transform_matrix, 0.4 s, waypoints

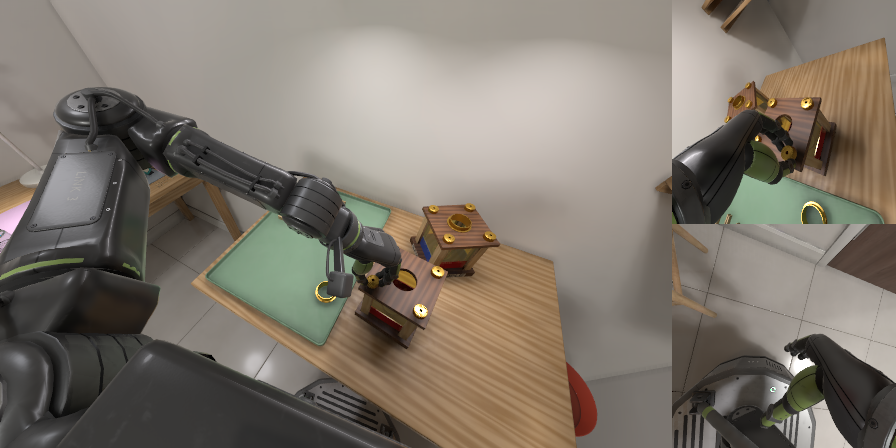R -63 -312 445, 37 52 -77, -37 -67 -64, 96, tips 15 -12 123, 21 106 124, 4 106 125, -13 107 122, -28 104 102. L 322 25 1023, -1 0 -100, -49 87 0, 17, tips 15 -30 124, 24 -62 125, 7 -62 125, -10 -43 55, -22 -42 51. Base. Head 19 48. Camera 94 25 1424, 63 22 -74, 32 -95 0
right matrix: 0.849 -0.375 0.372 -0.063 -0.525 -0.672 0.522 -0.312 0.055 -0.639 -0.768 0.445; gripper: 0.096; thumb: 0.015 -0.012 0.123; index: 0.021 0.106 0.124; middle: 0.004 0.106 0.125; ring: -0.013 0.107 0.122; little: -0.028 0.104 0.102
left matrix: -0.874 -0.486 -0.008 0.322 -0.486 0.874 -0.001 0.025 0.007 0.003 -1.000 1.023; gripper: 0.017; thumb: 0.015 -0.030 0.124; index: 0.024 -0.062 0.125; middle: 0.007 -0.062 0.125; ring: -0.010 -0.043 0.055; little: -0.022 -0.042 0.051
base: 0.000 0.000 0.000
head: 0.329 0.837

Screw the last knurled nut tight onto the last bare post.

right matrix: 0.849 -0.374 0.373 -0.064 -0.525 -0.673 0.521 -0.311 0.056 -0.638 -0.768 0.445
left matrix: -0.874 -0.486 -0.007 0.320 -0.486 0.874 -0.001 0.023 0.006 0.003 -1.000 1.022; gripper: 0.002; thumb: 0.018 -0.051 0.117; index: 0.022 -0.052 0.121; middle: 0.006 -0.051 0.121; ring: -0.010 -0.043 0.056
base: 0.000 -0.001 0.000
